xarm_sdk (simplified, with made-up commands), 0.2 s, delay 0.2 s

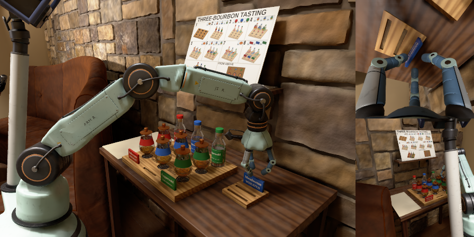R 515 -359 80, 8 -1 -100, 99 -6 8, 34, tips 0 -25 146, 22 13 146, -21 12 146. Base. Camera -148 -772 486, 60 75 -29, 78 -63 -1
arm.set_servo_cartesian([514.7, -359.2, 80.2, 175.1, 0.1, 86.5])
arm.set_gripper_position(204)
arm.move_thumb(0.0, -25.3, 146.3)
arm.move_index(21.6, 12.8, 146.2)
arm.move_middle(-21.3, 12.4, 146.2)
base.move(0.0, 0.0, 0.0)

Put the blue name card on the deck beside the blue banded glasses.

arm.set_servo_cartesian([515.2, -358.6, 55.0, 175.1, 0.1, 86.5])
arm.set_gripper_position(131)
arm.move_thumb(0.0, -18.1, 146.3)
arm.move_index(16.5, 9.5, 146.2)
arm.move_middle(-15.6, 9.4, 146.2)
